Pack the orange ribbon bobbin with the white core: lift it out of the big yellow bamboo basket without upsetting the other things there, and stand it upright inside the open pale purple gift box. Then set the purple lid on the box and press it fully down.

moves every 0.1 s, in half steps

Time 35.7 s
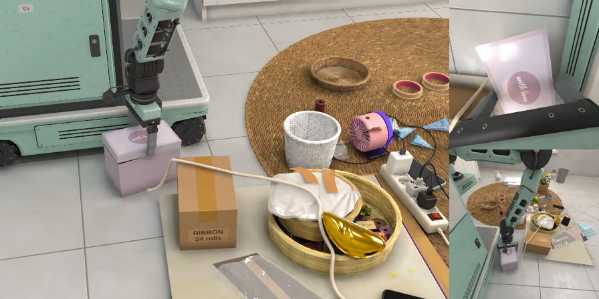C536 R453737586492600499451497587105e483600563

R500508500496502492500
R500508500500502492500
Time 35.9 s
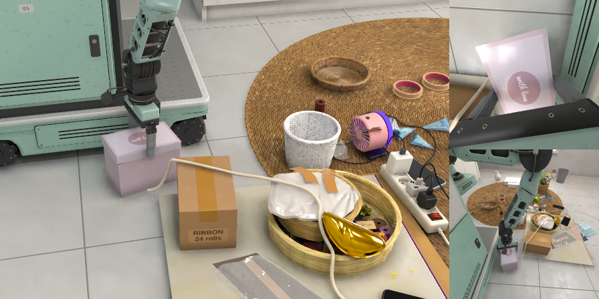C536 R453738586495600498451500587104e479601562

R500508500502500494500
R500512500502500494500
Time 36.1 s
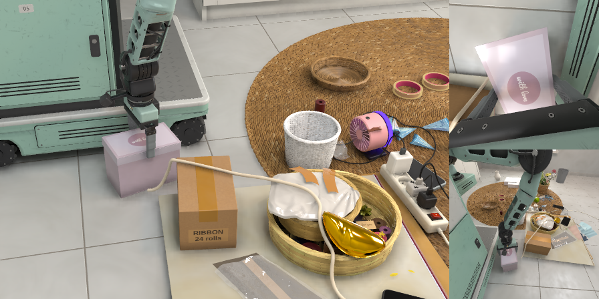C536 R453739586497600499451500587105e476601562

R502514500502500494500
R500510502502500496500
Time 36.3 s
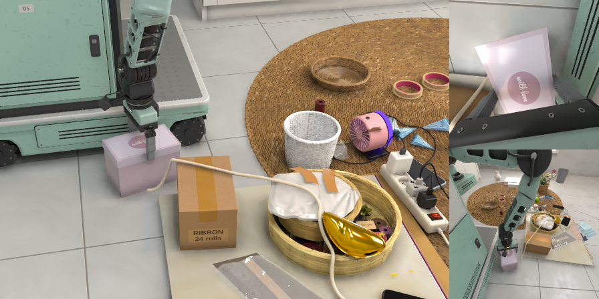C536 R453741586499600499451500587105e474602562

hold
hold
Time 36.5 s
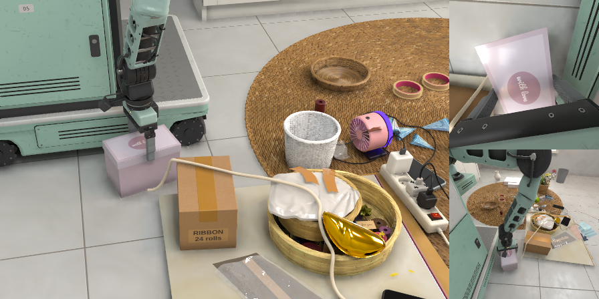C536 R453741586500600500451500587105e473603561

hold
R500500500500500498504
